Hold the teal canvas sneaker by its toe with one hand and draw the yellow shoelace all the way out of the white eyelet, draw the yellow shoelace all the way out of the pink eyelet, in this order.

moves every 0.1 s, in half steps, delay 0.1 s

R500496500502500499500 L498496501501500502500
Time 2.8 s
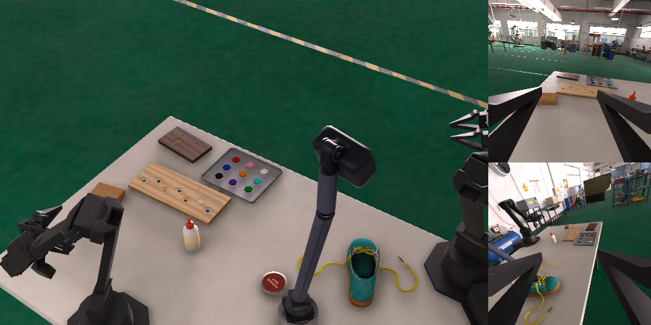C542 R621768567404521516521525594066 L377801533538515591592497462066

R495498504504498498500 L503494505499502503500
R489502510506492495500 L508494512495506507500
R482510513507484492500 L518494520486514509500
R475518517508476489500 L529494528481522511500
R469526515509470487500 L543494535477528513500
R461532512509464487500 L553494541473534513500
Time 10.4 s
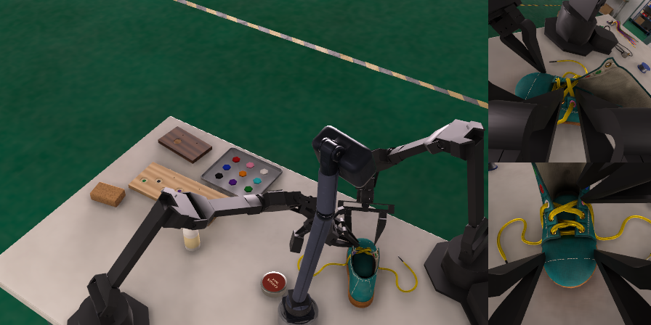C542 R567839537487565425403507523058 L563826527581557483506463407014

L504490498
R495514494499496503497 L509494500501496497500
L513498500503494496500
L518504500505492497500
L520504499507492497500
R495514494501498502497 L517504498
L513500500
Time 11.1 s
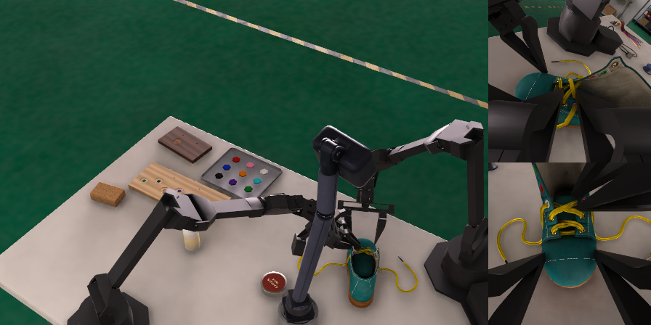C542 R567839537487565425403507523058 L565829527581557487509465407014

L511496499
hold
L509492496501500497500
R495514494501498502497
L508492494501500497497
hold
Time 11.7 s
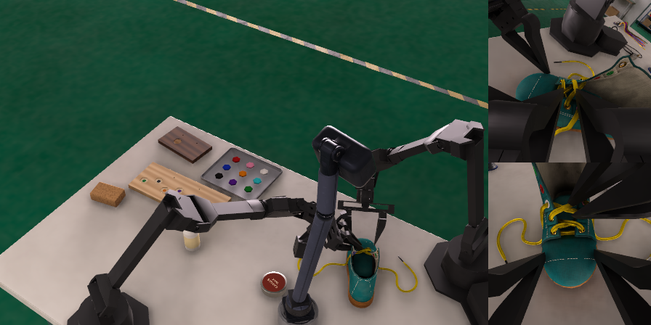C542 R567839537487565425403506523058 L565830528582557489511466407013

hold
L506490495501500497497
hold
L507488497501500497497
hold
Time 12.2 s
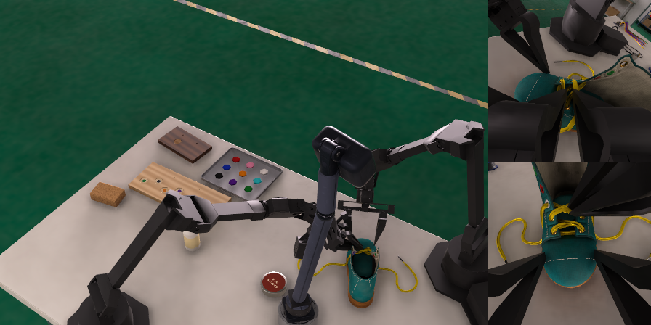C542 R567839537486565425403506523058 L566830528582557489511466407002

hold
L505482496
L497454499502500495500
R495514494501498502497 L488426503503500492500
L478412506502500490500
L469404506
L458406509
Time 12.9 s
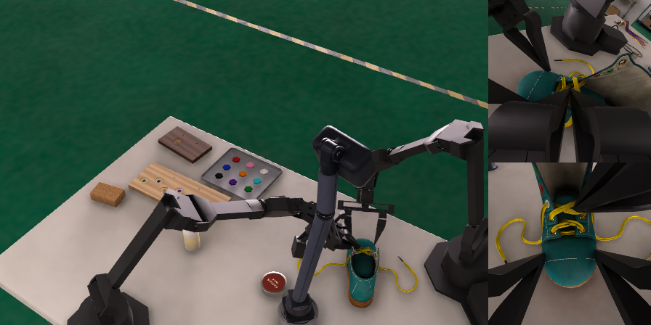C542 R567839536486565425403506523058 L564829528581557489512466407000

L447416510
L445426511504500489500
L452432510
L467436509
L481438507
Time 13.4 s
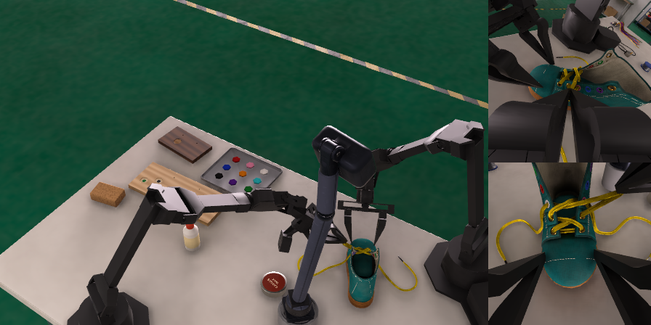C542 R567839536486565425403506523057 L555826529581557489511466407000

hold
hold
R497514493501496502497
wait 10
R497514493501496502497
hold
L498440501505500491500
L480440501510498493500
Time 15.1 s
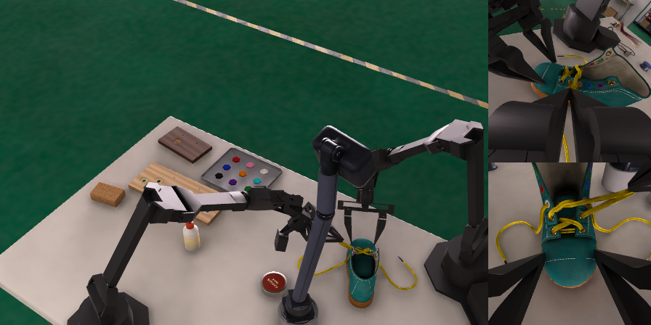C542 R567839536486565425403506523057 L553825530582557489511465407000

L456440501516498497500
L427442500525496501500
L402442498529496504500
L382444495531494505500
L370448492529494506500
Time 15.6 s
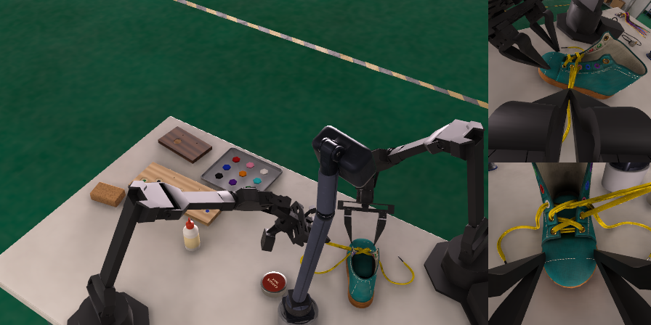C542 R567839536486565425403506523057 L542825529578562495513475404000

L365452492529494506500
R497514495500496500497 L361456493527496505500
L362460495525496506500
L362464495522496505500
L369468494519498502500
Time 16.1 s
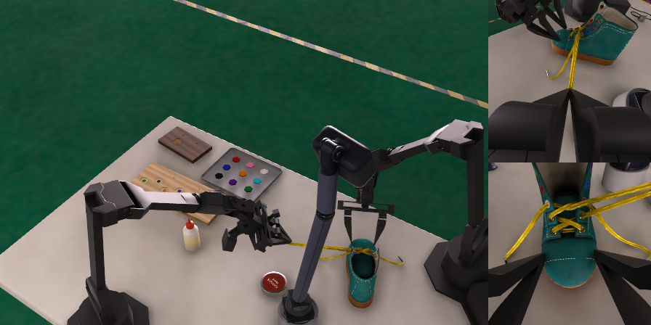C542 R567839536486565425403506523057 L513823526572569507517493402000

L377472493516498501500
L393474494
L409474495
L428476497
L445478497
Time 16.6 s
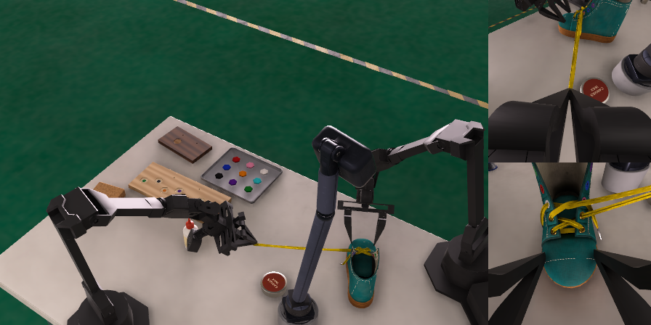C542 R567839536486565425403506523057 L493822525570570512517499402000

L462478498
L471480499
L478480500
L479482499503500496500
L479482499
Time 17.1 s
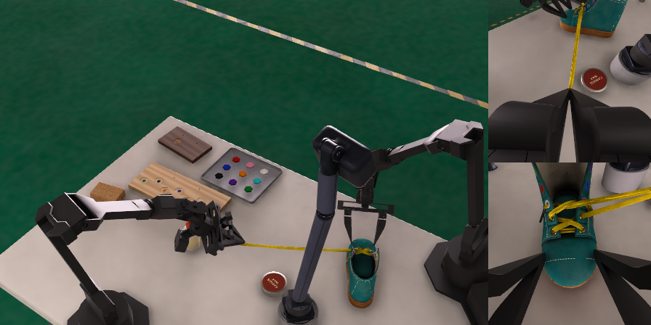C542 R567839536486565425403506523057 L488821525570570512518499402000

L479482499
L479482499
L479482499
L481482498
R497514495 L481482498
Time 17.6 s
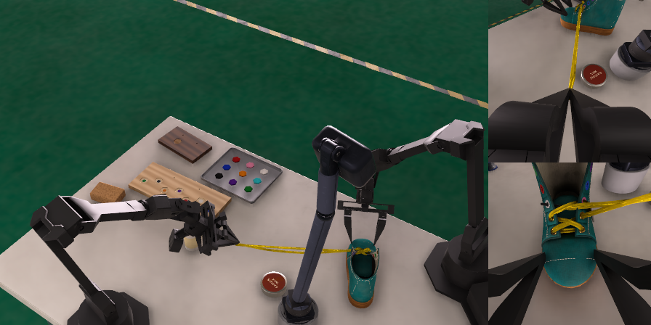C542 R567839536486565425403506523057 L484821525570570512518499402000

L481482498
L482482500
L487484500
L491484500
hold
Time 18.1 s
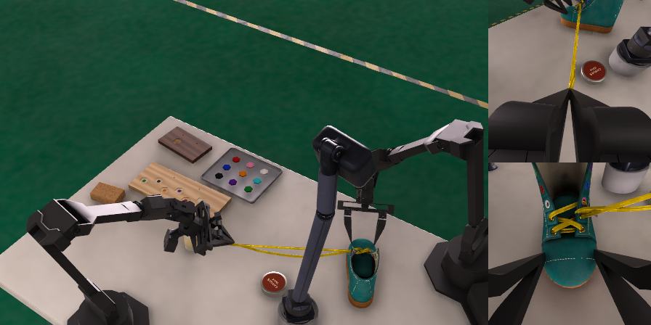C542 R567839536486565425403506523057 L481821525570570512518499402000

hold
hold
hold
hold
L491482500
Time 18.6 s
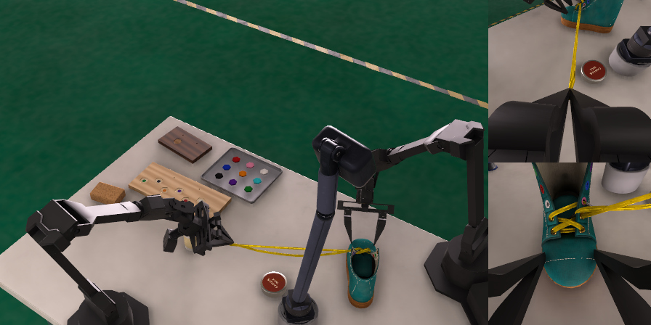C542 R567839536486565425403506523057 L481821525570570512518499402000

L484482499504500498500
L479482497
L477484498
L475484499
L475482499
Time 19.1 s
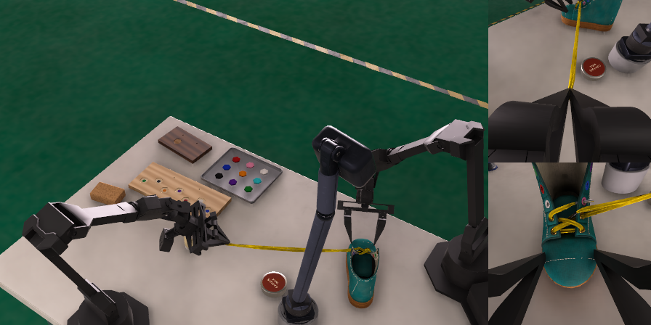C542 R567839536486565425403506523057 L478820525570571512518499402000

L475482499
L476482501
L476484501
L476486501
L476486501
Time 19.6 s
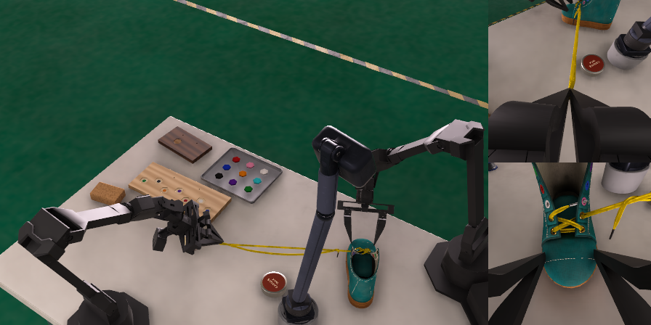C542 R567839536486565425403506523057 L474819524570570511517499402000

L476486501
L479486501
R500514496502496499497
hold
R500514496502496499497
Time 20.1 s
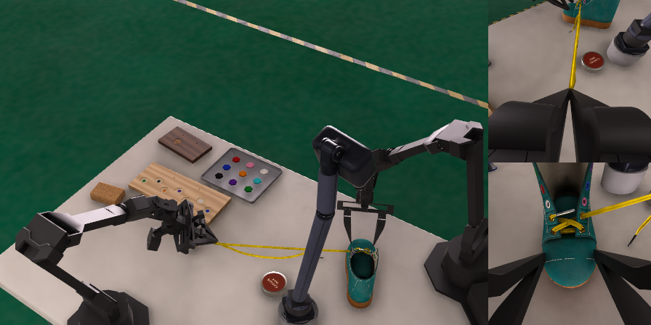C542 R567839536486564425403506523057 L471819525570570512518499402000

hold
hold
hold
hold
hold
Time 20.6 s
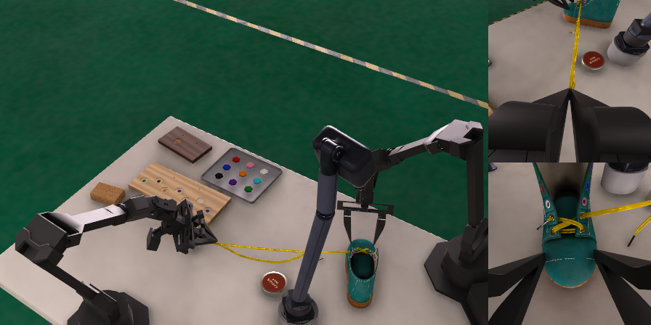C542 R567839536486564425403506523057 L471819525570570512518499402000

hold
hold
hold
hold
hold
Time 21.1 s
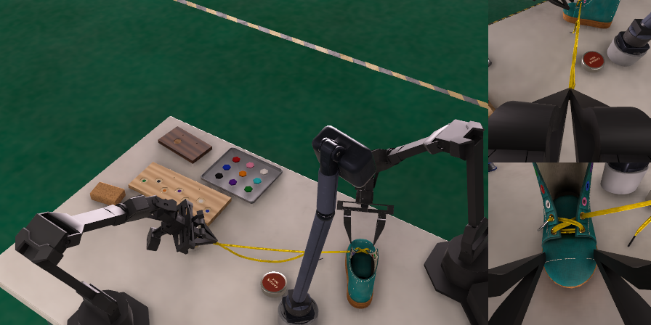C542 R567839536486564425403506523057 L471819525570570512518499402000

hold
hold
hold
hold
hold
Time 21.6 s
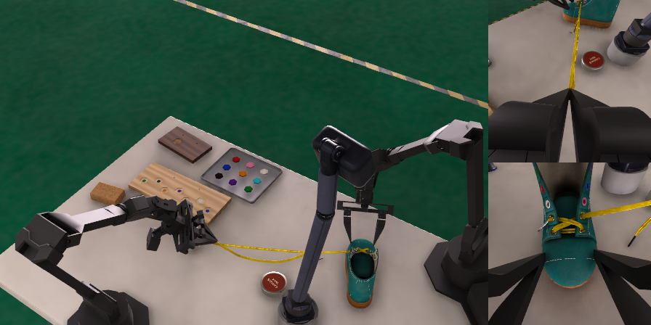C542 R567839536486564425403506523057 L471819525570570512518499402000

hold
hold
hold
hold
hold
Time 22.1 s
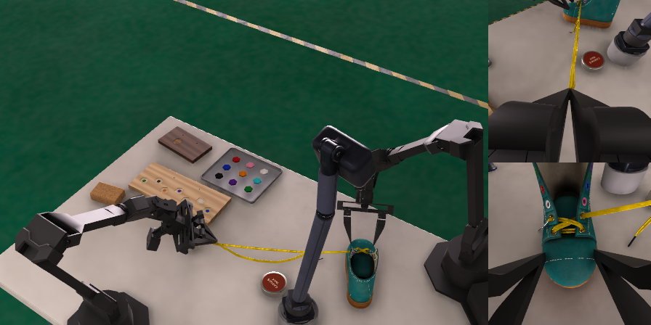C542 R567839536486564425403506523057 L471819525570570512518499402000

hold
hold
hold
hold
hold
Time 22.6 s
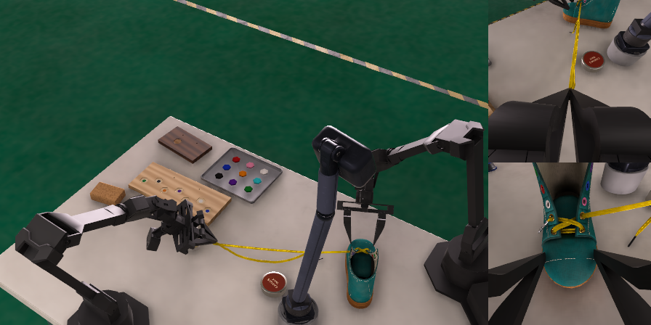C542 R566839536486564425403506523057 L471819524570571512518499402000

hold
R500512496500498500500 L521488507506500495500
R498510496500500500500 L544490512506500490500
R498508496 L570498515507500488500
L588510518505500487500
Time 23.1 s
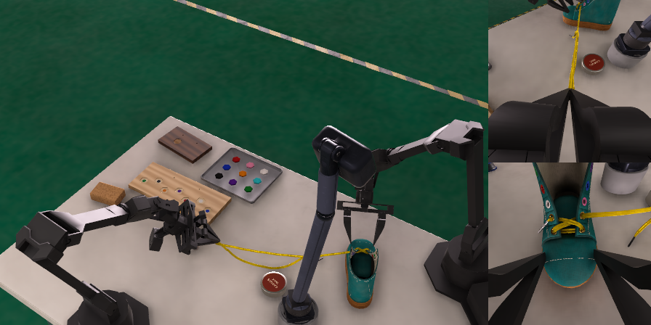C542 R566839536486564425403506523057 L474819525571569513518500402000

L601526516503498488500
R498506496501500502509 L606540513502498490500
R495492504504500503500 L608552512502498495500
R494478510505500506500 L607558511500498500512
R494472510505500506500 L607552511499498503500
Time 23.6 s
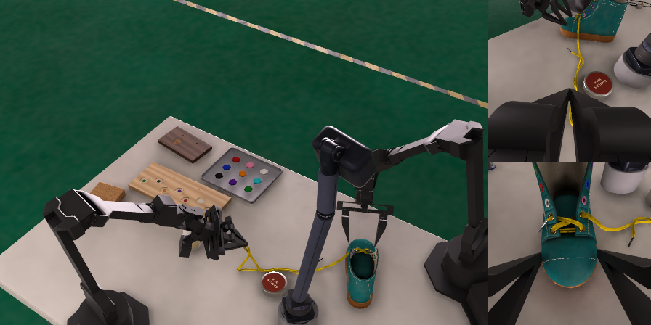C542 R566839536486565425403506523066 L492827527575565514517502401000

R493470512 L604536508499498503536
R492462515 L583496507500500500500
R492454520 L561456506502500495500
R494440529 L540426505504502489500
R499430540 L529408504507502488500
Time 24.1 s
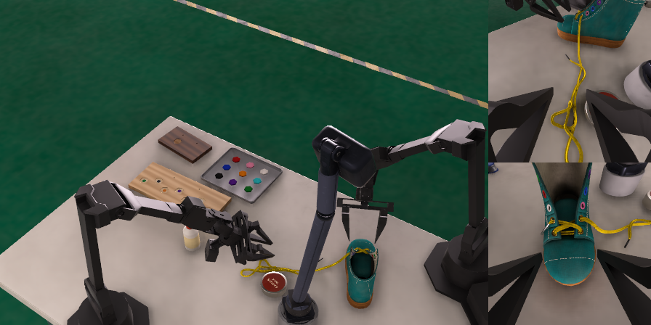C542 R566836537486564425403506523066 L507831528573567513518499402040

R503420552508500507500 L525388501508504485500
R507418561 L521374499509504482500
R508428563504500505500 L517378498509504482500
R507442561501500502500 L513390500510502484500
R506452555 L511406499
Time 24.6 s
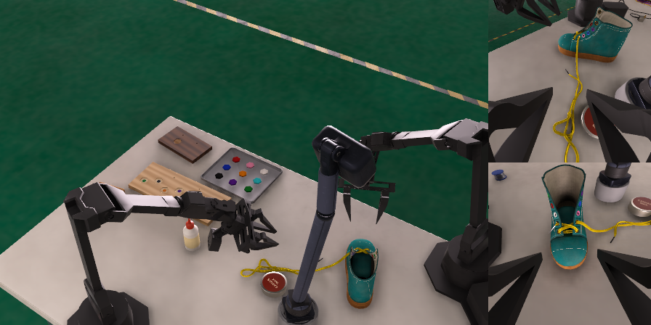C542 R568825547486564425403505523066 L509817527577563513518499402040

R505460547 L509420500507502488500
R502470537 L508436498
R500476527 L506446499
R500484518
hold
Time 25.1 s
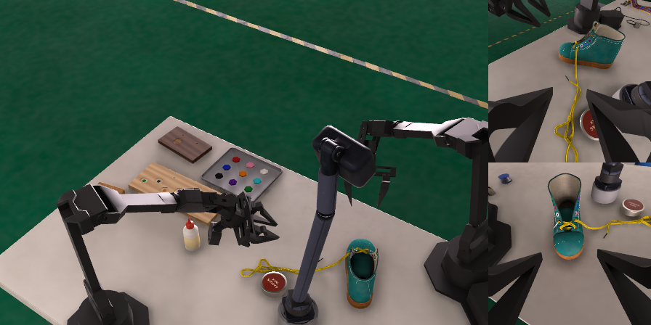C542 R569820553486564425403505523066 L510813527578562513517500401040

hold
hold
hold
hold
hold
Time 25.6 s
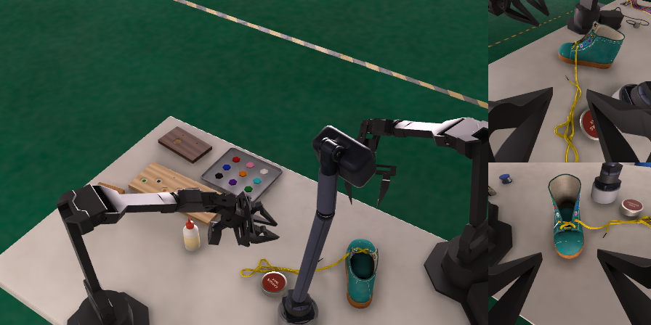C542 R569819554486564425403505523066 L510813527578562513517500401040

hold
hold
hold
hold
hold
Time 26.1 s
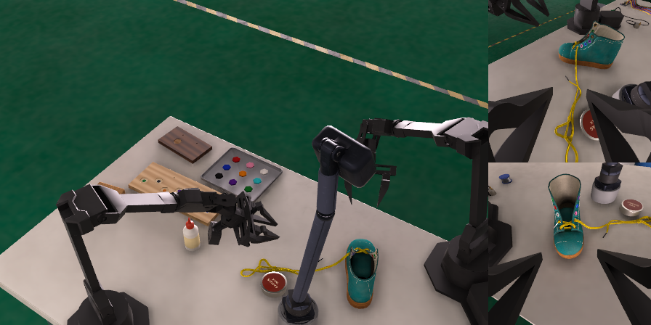C542 R569819554486564425403505523066 L510812527578562513517500401040

hold
hold
hold
hold
hold
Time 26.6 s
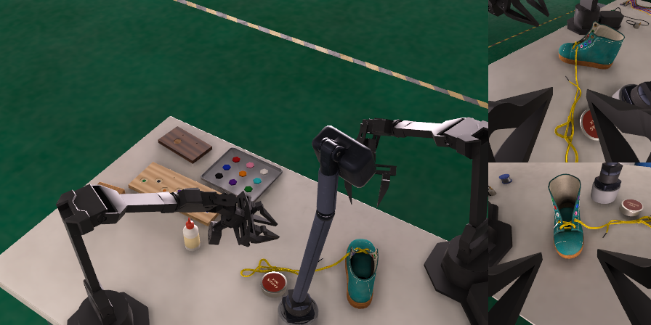C542 R569819554486564425403505523066 L510812527578562513517500401040

hold
hold
hold
hold
hold
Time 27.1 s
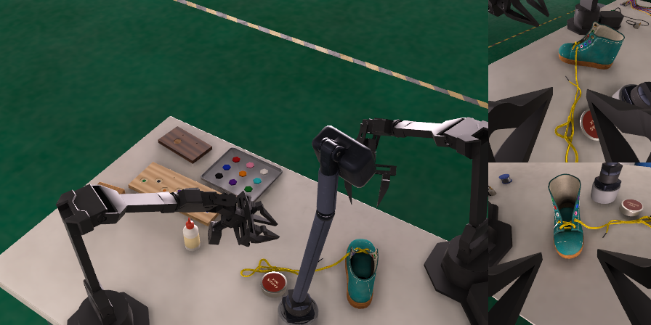C542 R569819554486564425403505523066 L510812527578562513517500401040

hold
hold
hold
hold
hold
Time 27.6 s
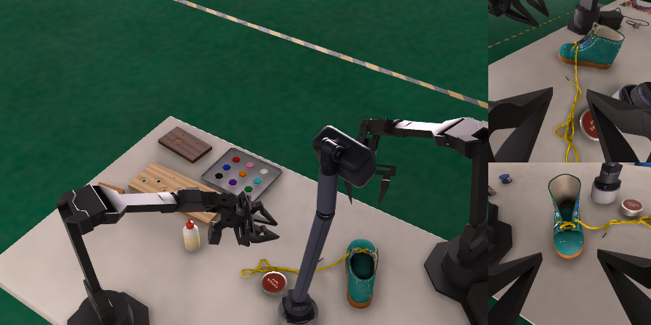C542 R569819554486564425403505523066 L510812527578562513517500401040

hold
hold
hold
hold
hold
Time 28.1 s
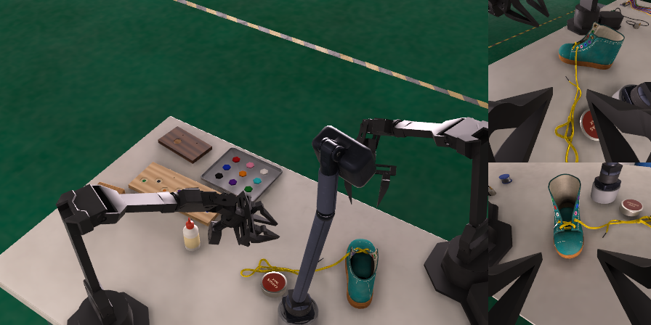C542 R569819554486564425403505523066 L510812527578561513517500401040

hold
hold
hold
hold
hold
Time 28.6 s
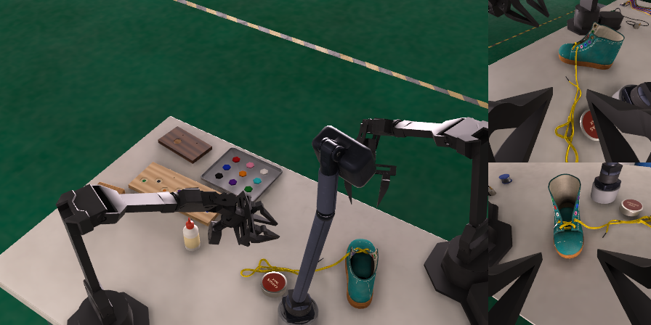C542 R569819554486565425403505523066 L510812527578561513517500401040

done
